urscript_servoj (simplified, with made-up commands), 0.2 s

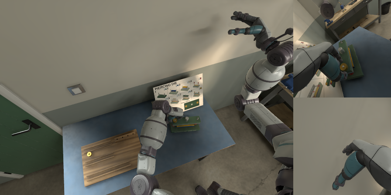R joints 65 39 16 128 23 -91 100, 622 -470 741, 93 36 0, 36 -93 6, 119, tips 21 -14 152, 30 130 154, 6 130 155. L joints 81 17 -71 85 96 -77 -57, 627 -150 131, 0 0 -100, 47 88 0, 25, tips 21 -26 153, 22 -90 155, 9 -54 92. Torso joints 529. Base. Camera 418 318 1156, 41 -37 -83, -71 -71 -3
right: servoj([1.1387, 0.6785, 0.2707, 2.2403, 0.4065, -1.5847, 1.7490])
right: rq_move(0)
right: set_thumb([0.021, -0.014, 0.152])
right: set_index([0.030, 0.130, 0.154])
right: set_middle([0.006, 0.130, 0.155])
left: servoj([1.4104, 0.2911, -1.2420, 1.4756, 1.6729, -1.3431, -1.0004])
left: rq_move(200)
left: set_thumb([0.021, -0.026, 0.153])
left: set_index([0.022, -0.090, 0.155])
left: set_middle([0.009, -0.054, 0.092])
set_torso([0.529])
set_base([0.000, 0.000, 0.0000])

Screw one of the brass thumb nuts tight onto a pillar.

right: servoj([1.1379, 0.6778, 0.2687, 2.2430, 0.4050, -1.5866, 1.7501])
left: servoj([1.3991, 0.3393, -1.2527, 1.5595, 1.5864, -1.2294, -0.7742])
left: rq_move(209)
left: set_thumb([0.022, -0.030, 0.153])
left: set_index([0.023, -0.085, 0.154])
set_base([0.000, 0.000, -0.0001])
